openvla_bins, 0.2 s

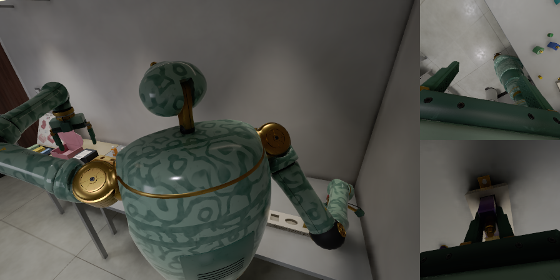R 532 382 954, 7 87 49, -39 47 -79, 24. L -536 18 873, 9 87 49, 95 -22 23, 110. Base. Camera 899, -8 -87 -49

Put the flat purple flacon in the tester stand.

128 129 128 128 128 128 89 128 128 128 128 128 128 255 128 128 128
